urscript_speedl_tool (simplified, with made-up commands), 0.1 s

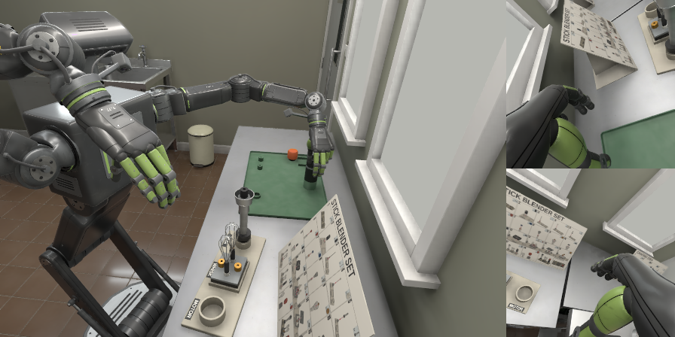R -171 278 408, 0 100 0, 92 0 -39, 96, tips 15 -12 123, 21 106 124, 4 106 125, -13 107 122, -28 104 102. L 229 519 900, 0 100 0, -14 0 99, 71, tips 15 -3 124, 24 -90 125, 6 -90 125, -10 -40 66, -22 -39 59. Base. Camera 721, 2 51 86, 100 -3 0

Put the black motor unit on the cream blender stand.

right: speedl(in_tool([0.000, 0.000, 0.000, 0.00, 0.00, 0.00]), a=5)
right: rq_move(0)
right: set_thumb([0.000, 0.000, 0.000])
right: set_index([0.000, 0.000, 0.000])
right: set_middle([0.000, 0.000, 0.000])
right: set_ring([0.000, 0.000, 0.000])
right: set_little([0.000, 0.000, 0.000])
left: speedl(in_tool([-0.110, 0.194, 0.010, 0.02, 0.03, -0.69]), a=5)
left: rq_move(65)
left: set_thumb([0.000, 0.000, 0.000])
left: set_index([0.000, 0.000, 0.000])
left: set_middle([0.000, 0.000, 0.000])
left: set_ring([0.000, 0.000, 0.000])
left: set_little([0.000, 0.000, 0.000])
set_base([0.000, 0.000, 0.00])
